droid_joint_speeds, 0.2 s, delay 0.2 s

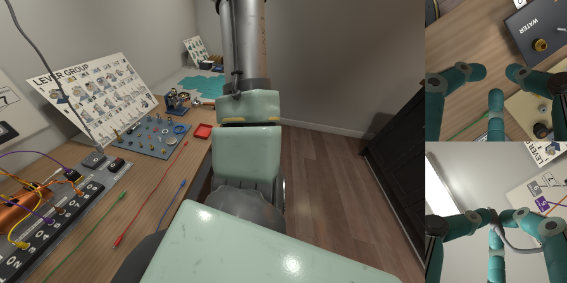R joints -16 146 72 87 -139 119 77, 470 -301 700, 83 -43 -36, 18 82 -54, 10, tips 0 -14 145, 10 6 145, -11 7 145. L joints 103 57 -95 139 -133 133 122, 330 308 149, 0 29 -96, 0 96 29, 25, tips 0 20 147, 17 -10 147, -18 -10 147. Torso joints 307. Base. Head -70 42. Camera 53 -78 548, 25 -69 -68, -94 -35 0

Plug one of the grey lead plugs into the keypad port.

[0.00, 0.00, 0.00, 0.00, 0.00, 0.00, 0.00, 1.00, 0.000, 0.000, 0.000, 0.000, 0.000, 0.000, 0.000, 0.000, 0.000, 0.00, 0.00, 0.00, 0.00, 0.00, 0.00, 0.00, 0.83, 0.000, 0.000, 0.000, 0.000, 0.000, 0.000, 0.000, 0.000, 0.000, 0.000, 0.000, 0.000, 0.00, 0.00, 0.00]
